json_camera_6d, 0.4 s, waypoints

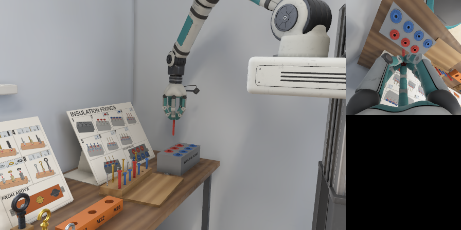R 6 6 1303, -4 99 15, -68 8 -73, 11, tips 0 -12 146, 12 -4 146, 8 12 146, -8 11 146, -12 -4 146. Base. Camera 432, 3 -99 -15
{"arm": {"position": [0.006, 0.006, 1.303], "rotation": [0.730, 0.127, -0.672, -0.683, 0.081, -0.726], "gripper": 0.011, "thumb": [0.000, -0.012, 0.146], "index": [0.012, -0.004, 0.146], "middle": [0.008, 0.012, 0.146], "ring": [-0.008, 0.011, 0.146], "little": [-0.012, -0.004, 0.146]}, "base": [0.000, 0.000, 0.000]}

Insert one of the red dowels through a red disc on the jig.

{"arm": {"position": [0.031, 0.004, 1.343], "rotation": [0.726, 0.130, -0.675, -0.687, 0.086, -0.722], "gripper": 0.000, "thumb": [0.000, -0.005, 0.142], "index": [0.001, 0.000, 0.140], "middle": [0.002, 0.003, 0.141], "ring": [-0.001, 0.001, 0.139], "little": [-0.001, 0.000, 0.140]}, "base": [0.000, 0.000, 0.001]}
